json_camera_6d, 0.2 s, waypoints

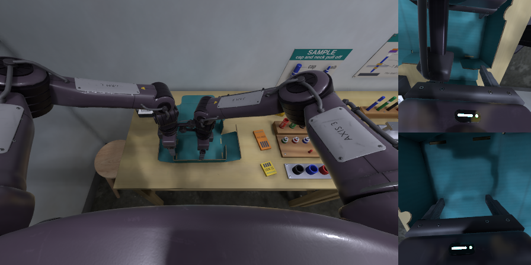R 9 70 793, -7 53 85, -3 -85 53, 100. L -113 54 719, 0 54 84, 3 84 -54, 75. Base. Head 0 58. Camera 1525, 0 -53 -85
{"right": {"position": [0.009, 0.070, 0.793], "rotation": [-0.997, -0.006, -0.073, -0.034, -0.849, 0.528], "gripper": 0.100}, "left": {"position": [-0.113, 0.054, 0.719], "rotation": [1.000, -0.023, 0.013, 0.027, 0.842, -0.539], "gripper": 0.075}, "base": [0.000, 0.000, 0.000], "head": [0.001, 1.013]}

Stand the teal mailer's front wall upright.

{"right": {"position": [0.010, 0.078, 0.803], "rotation": [-0.997, -0.014, -0.078, -0.029, -0.853, 0.521], "gripper": 0.100}, "left": {"position": [-0.113, 0.040, 0.740], "rotation": [1.000, -0.024, 0.018, 0.030, 0.850, -0.526], "gripper": 0.075}, "base": [0.000, 0.000, 0.000], "head": [0.007, 1.011]}
